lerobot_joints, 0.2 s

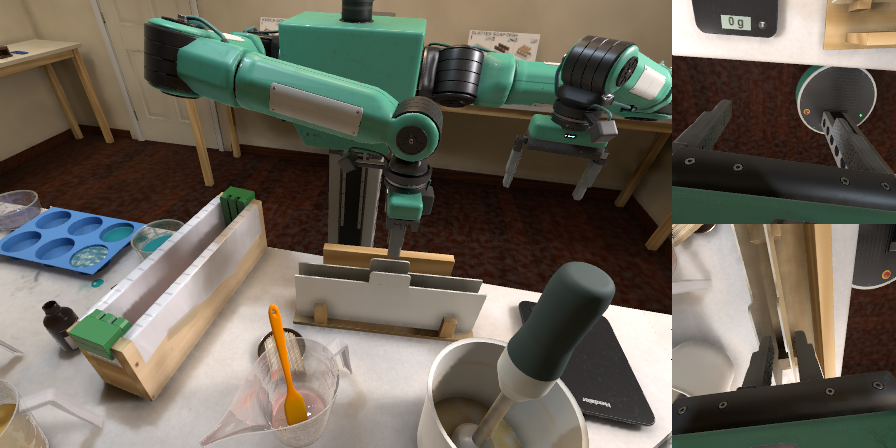R joints 103 -4 -99 84 -76 82 -10, 505 166 187, 0 -1 -100, -99 -11 0, 24. L joints 120 92 -100 135 -76 105 -142, 348 418 252, 0 0 -100, -10 -99 0, 110. Torso joints 710. Base. Camera 971 159 582, -77 -16 -61, -22 98 2
{"right_j1.pos": 103.4, "right_j2.pos": -4.4, "right_j3.pos": -99.4, "right_j4.pos": 84.1, "right_j5.pos": -75.9, "right_j6.pos": 81.6, "right_j7.pos": -10.0, "right_grip.pos": 21, "left_j1.pos": 120.5, "left_j2.pos": 92.1, "left_j3.pos": -99.8, "left_j4.pos": 134.5, "left_j5.pos": -76.0, "left_j6.pos": 105.1, "left_j7.pos": -141.6, "left_grip.pos": 100, "t1.pos": 709.7, "forward.pos": 0.0, "left.pos": 0.0, "turn_left.pos": 0.0}

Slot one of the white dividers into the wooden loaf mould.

{"right_j1.pos": 101.7, "right_j2.pos": -4.7, "right_j3.pos": -100.9, "right_j4.pos": 84.4, "right_j5.pos": -77.5, "right_j6.pos": 79.9, "right_j7.pos": -9.5, "right_grip.pos": 21, "left_j1.pos": 120.5, "left_j2.pos": 92.0, "left_j3.pos": -99.8, "left_j4.pos": 134.5, "left_j5.pos": -76.0, "left_j6.pos": 105.2, "left_j7.pos": -141.5, "left_grip.pos": 100, "t1.pos": 709.8, "forward.pos": 0.2, "left.pos": -0.1, "turn_left.pos": 0.0}
